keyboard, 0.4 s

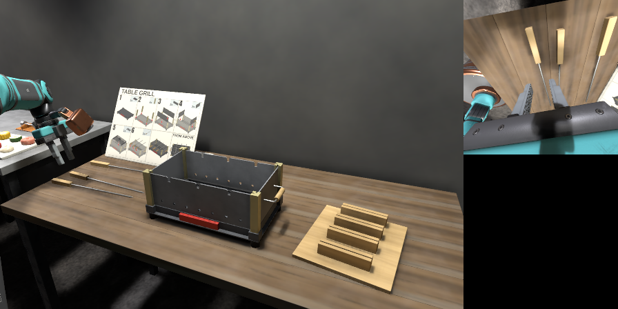R -573 438 1015, 28 95 -11, 35 1 94, 34. Base. Camera 546, -1 39 92, 100 2 0

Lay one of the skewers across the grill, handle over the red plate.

> a21 f25 w8
